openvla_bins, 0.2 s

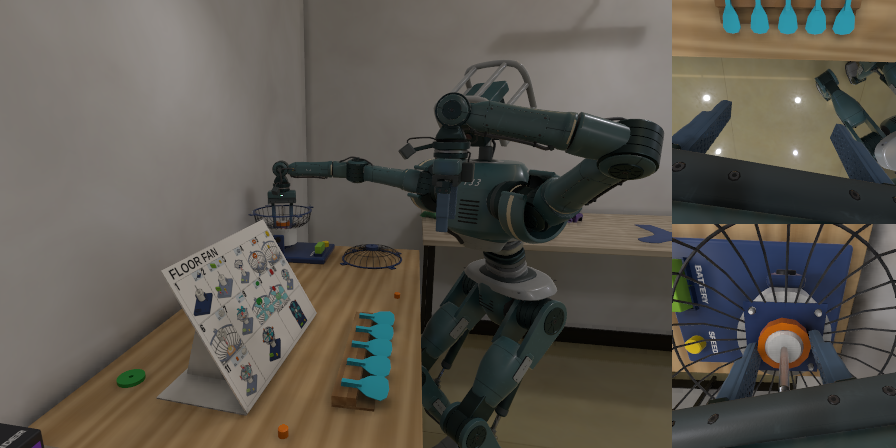R -216 -16 1638, 1 97 23, -100 2 -8, 54. L 220 -10 804, 0 97 24, 39 -22 90, 110. Base. Camera 507, 0 -97 -23

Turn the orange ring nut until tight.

128 128 128 129 145 131 103 128 128 128 128 128 128 255 128 128 128
